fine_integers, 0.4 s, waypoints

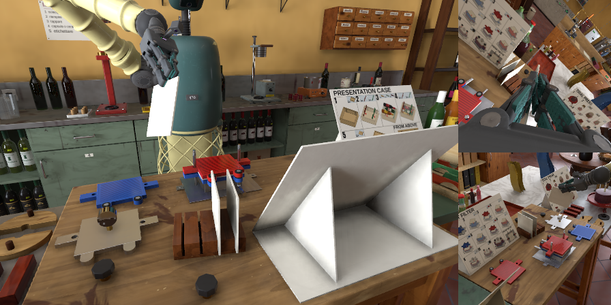R 834 -112 342, 85 13 -52, 35 -87 35, 3. Base. Camera 1468 -117 388, -91 22 -36, 23 97 0
83405,-11214,34151,25177,7526,14688,278,0,0,0

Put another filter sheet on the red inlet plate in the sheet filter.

77112,-11731,34214,21614,11782,16269,0,-14,0,-1
